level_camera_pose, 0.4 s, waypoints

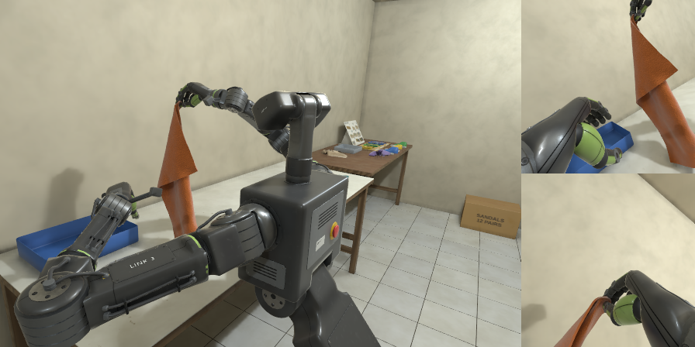R -275 81 1147, -71 58 40, -51 -82 28, 0, tips 15 49 121, 21 59 126, 4 58 124, -12 53 122, -27 54 110. L -369 369 899, -1 72 70, 49 61 -62, 54, tips 15 -12 124, 21 -81 125, 4 -82 125, -13 -82 121, -28 -84 109. Base. Camera 1438, 1 27 96, 100 -5 0
R431520537429558540449418528000t500500500i500500500m500500500r500500500l500500500 L408592475499572570549561438054t500500500i500500500m500500500r500500500l500500500 B500500500

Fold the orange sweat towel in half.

R426519536432556548454417532000t504521488i498481492m500493497 L410585480501562579560563450054i500501500
